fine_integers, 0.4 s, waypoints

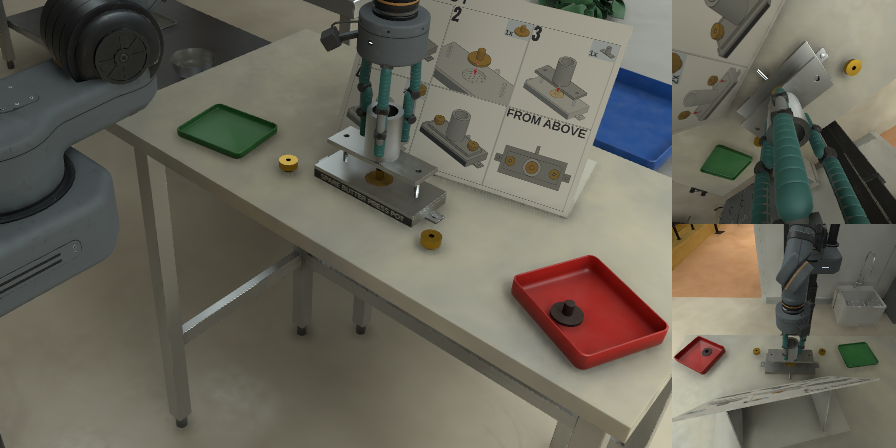R 620 -81 101, -1 0 -100, 0 -100 0, 54. Base. Camera -226 -688 722, 61 50 -61, 66 -75 4
61963,-8111,10091,-31395,52,105,5425,0,0,0

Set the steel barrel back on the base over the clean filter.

61924,-8167,8925,-31397,-17,94,4528,2,-1,-1
